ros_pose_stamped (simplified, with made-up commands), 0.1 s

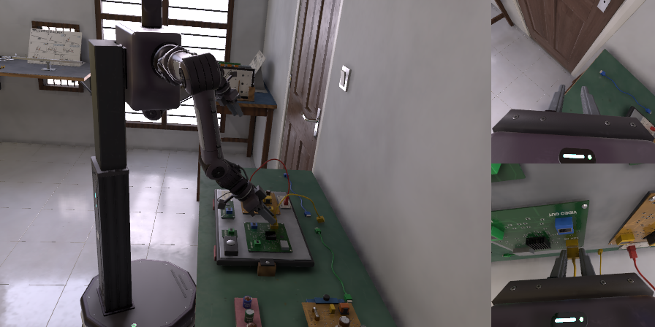R 294 -528 82, 67 -27 -70, 38 92 1, 22. L 438 47 253, 58 -1 -82, 24 -96 17, 30. Base. Camera -361 -1494 768, 45 80 -40, 89 -45 9
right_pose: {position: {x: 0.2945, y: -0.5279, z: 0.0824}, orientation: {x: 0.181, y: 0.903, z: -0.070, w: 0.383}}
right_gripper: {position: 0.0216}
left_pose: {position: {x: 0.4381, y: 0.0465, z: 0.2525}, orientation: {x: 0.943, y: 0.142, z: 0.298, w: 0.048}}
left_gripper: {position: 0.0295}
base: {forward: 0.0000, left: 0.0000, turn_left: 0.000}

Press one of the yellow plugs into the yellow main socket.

right_pose: {position: {x: 0.2936, y: -0.5270, z: 0.0716}, orientation: {x: 0.181, y: 0.909, z: -0.065, w: 0.369}}
right_gripper: {position: 0.0000}
left_pose: {position: {x: 0.4388, y: 0.0455, z: 0.2528}, orientation: {x: 0.943, y: 0.141, z: 0.298, w: 0.047}}
